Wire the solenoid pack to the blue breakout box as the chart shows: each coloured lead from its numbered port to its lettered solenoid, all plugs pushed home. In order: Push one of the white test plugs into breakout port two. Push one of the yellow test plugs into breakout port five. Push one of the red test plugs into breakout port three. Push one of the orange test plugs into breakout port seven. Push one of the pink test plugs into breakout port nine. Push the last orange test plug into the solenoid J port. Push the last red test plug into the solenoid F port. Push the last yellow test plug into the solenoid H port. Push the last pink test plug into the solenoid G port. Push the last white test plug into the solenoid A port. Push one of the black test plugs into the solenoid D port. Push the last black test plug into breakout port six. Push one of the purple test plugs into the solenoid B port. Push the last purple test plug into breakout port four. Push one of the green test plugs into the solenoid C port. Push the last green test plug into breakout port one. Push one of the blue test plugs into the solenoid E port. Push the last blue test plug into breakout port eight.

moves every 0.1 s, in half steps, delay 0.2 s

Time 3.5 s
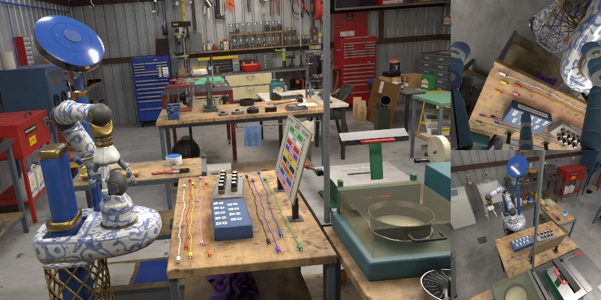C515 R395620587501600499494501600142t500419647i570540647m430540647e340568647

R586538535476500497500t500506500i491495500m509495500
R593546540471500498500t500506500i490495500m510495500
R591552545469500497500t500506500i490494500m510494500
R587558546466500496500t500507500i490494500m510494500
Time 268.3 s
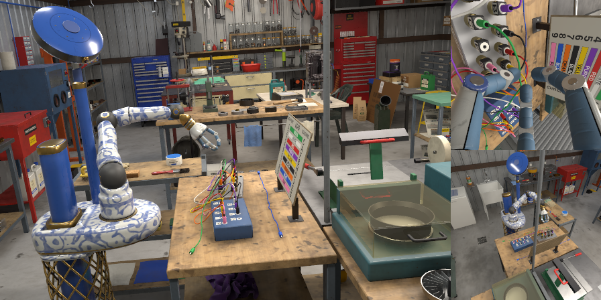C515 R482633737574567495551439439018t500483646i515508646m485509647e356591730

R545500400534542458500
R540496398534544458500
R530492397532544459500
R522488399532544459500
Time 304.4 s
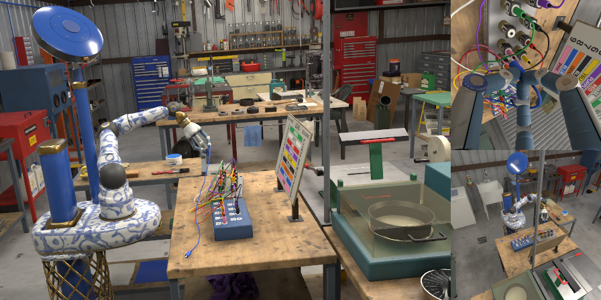C515 R471638745561578483574437477005t500483647i507500642m493500642e356603737

R528552493499496498500e521490500
R526542493e522488499
R526534493
R524526494
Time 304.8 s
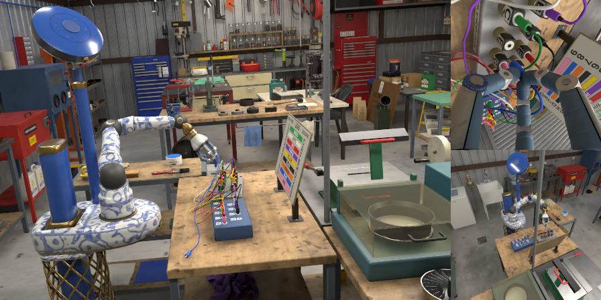C515 R477650745563576483574435483005t500483647i507500642m493500642e359602737

R522516495
R515508494
R507502496
hold
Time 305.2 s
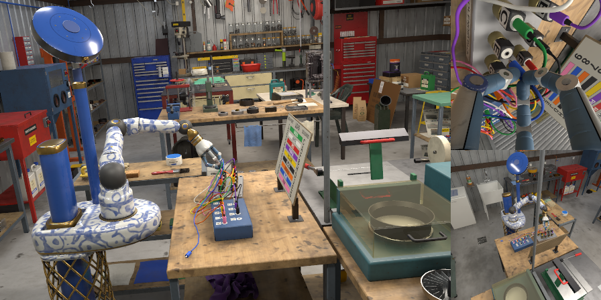C515 R483656744563576484574435482005t500483647i507500642m493500642e364602738

hold
hold
hold
R499508498504498498500
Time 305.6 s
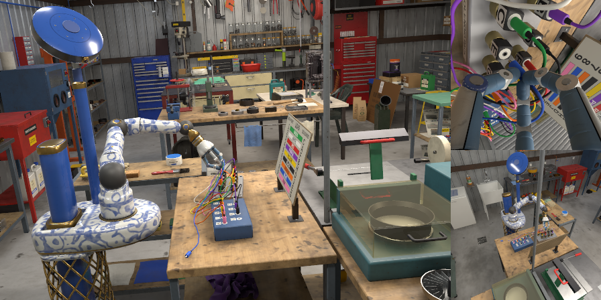C515 R483656743563576484574435482005t500483647i507500642m493500642e365602738

R498514496506498494500
R498514496504500495500
R499512498
R500510500
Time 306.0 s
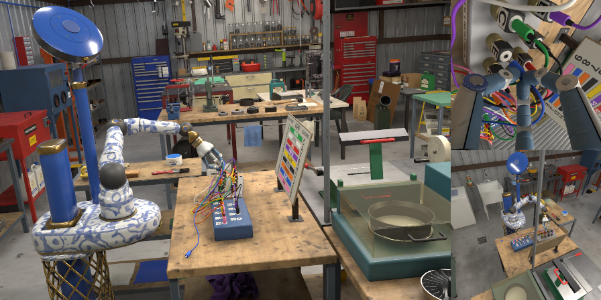C515 R483658743565575486573434481005t500483647i507500642m493500642e363602738

R500510500
R500510500
R500508500
R500506500
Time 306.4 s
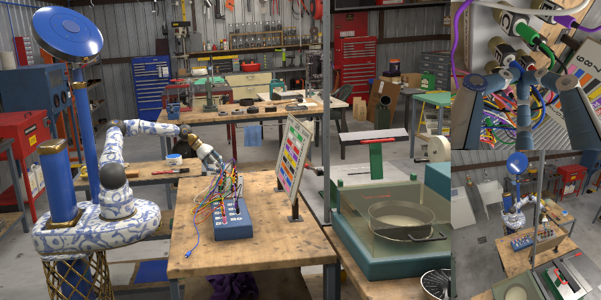C515 R483661743565575486572434481005t500483647i507500642m493500642e363603738

R500506500
hold
hold
R498510501
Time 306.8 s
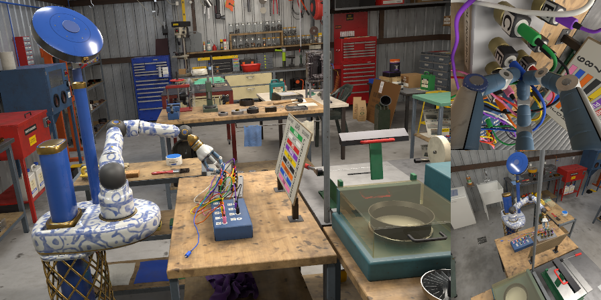C515 R483661743565575486572433481005t500483647i507501642m493500642e363603738

R496516502e501494497
R496520502e503490496
R496522502e504492498
R499524503i485493489m515494490
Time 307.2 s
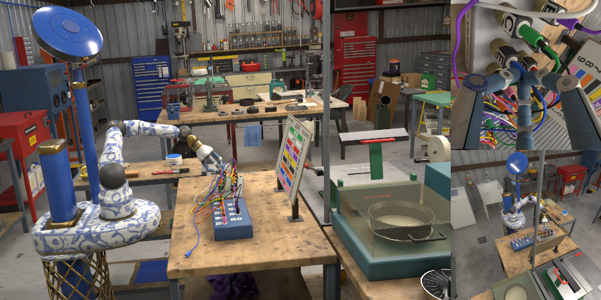C515 R482662743565574486572433481005t500483646i507502642m492502642e363602738

R498522501
Ri484493490m515494491
R503520501
hold
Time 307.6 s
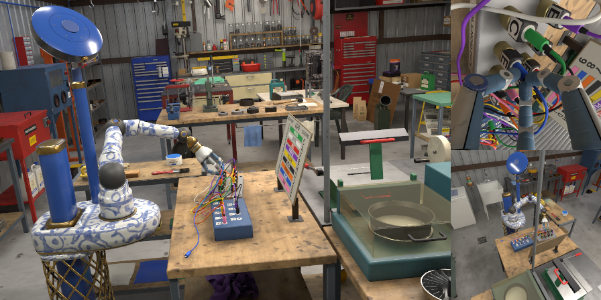C515 R481664743566574486571433481007t500483646i507505642m493505642e363602738

hold
Re504518507
Re497542515
Re495564521
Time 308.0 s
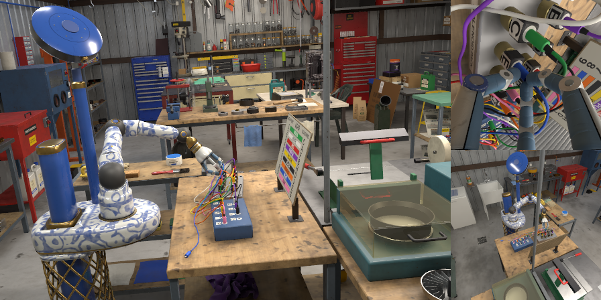C515 R481664744566574486571433481007t500483646i507505642m493505642e362603738

R504518498e496576523
R505518497e500582521
Re507580517
R508510498i509504505m491504505
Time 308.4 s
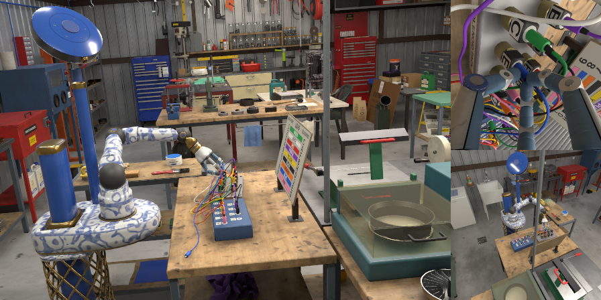C515 R481664744566574487572433481007t500483646i507505642m493505642e360618742

R511498496i511505505m489505505e514492501
R511490496i512506506m488506506e510470497
R505488497m493504503e507472496
R494480501t500501500i504503502m499500501e496468493
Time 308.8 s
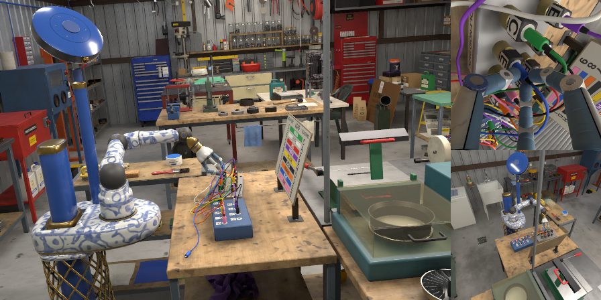C515 R483663743565575487573434481019t500482647i516508647m485509647e362620743

R481464503m501499500e485448485
R469442506i500503500m502499499e473432476
R463422507501502497500i499501500m502499499e466446475
R468406508502502495500i496499498e466466480
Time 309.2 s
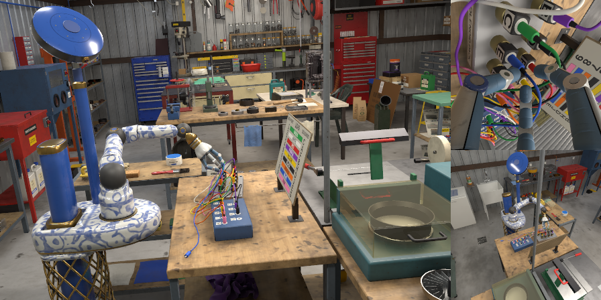C515 R479655744565575487572434481022t500483647i519511649m484509648e358609740

R482390505505502488500i496498499e473476485
R515392494509504479500i497498499e489468483
R557410482512506468500e513462486
R588434474518508463500e533478498
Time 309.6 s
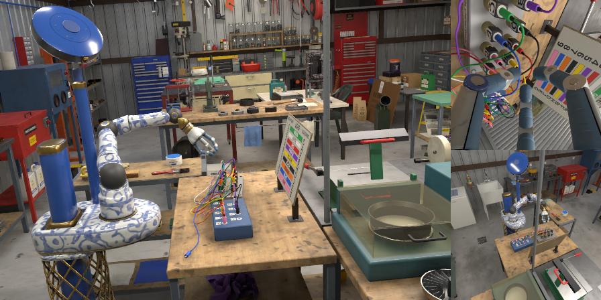C515 R476632744571569489566428477019t500483647i515509647m485509647e353601735

R605456467526512460500e549496510
R608474463534516463500
R600490458545520466500
R584500454555524472500
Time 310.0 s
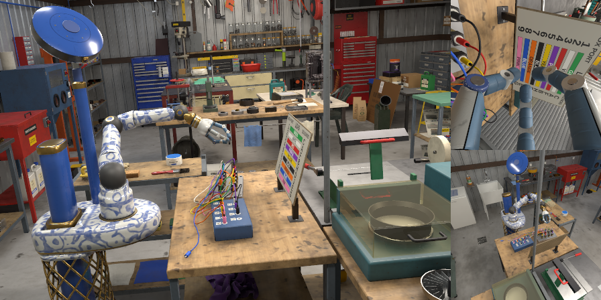C515 R498621738586550492542420456018t500483647i515509647m485509647e364598736

R562508450559524479500
R539516446559526483500
R520520441559530488500
R505524435559532490500e512482489
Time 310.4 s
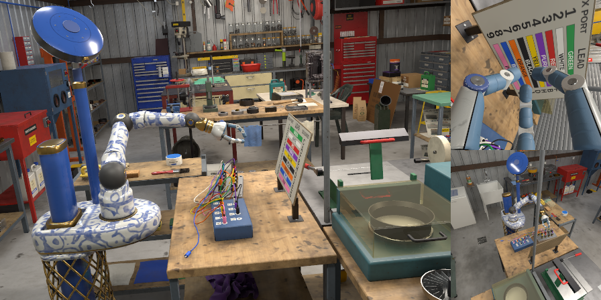C515 R513622727592539493518442420018t500483647i515509647m485509647e374594735

R490526428557534491500e502486492
R474526416555538492500e491508505
R463526408552542492500e483512507
R454528404548544492500e481520511
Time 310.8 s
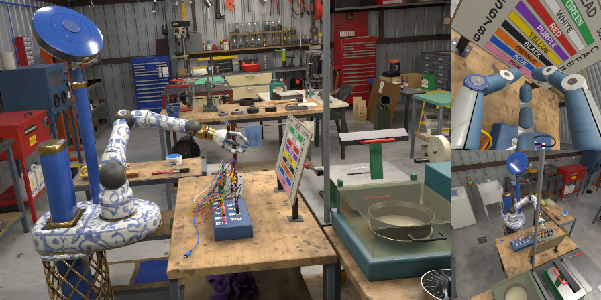C515 R511628711592537486492482402018t500483647i515509647m485509647e375591733

R446528395544546494500e482532517
R455520418534538495500
R477510458515520498500
R495504487503506501500
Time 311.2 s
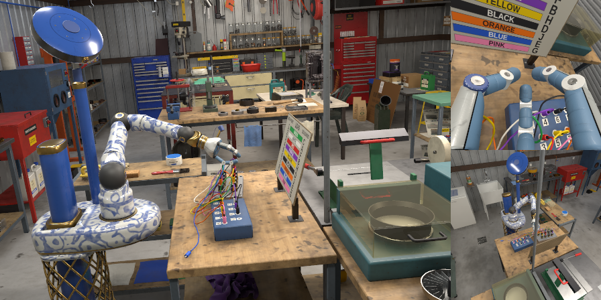C515 R501633691587540471462516409018t500483647i515509647m485509647e371595735

hold
hold
R474510457517522498500
R447522413533542493500
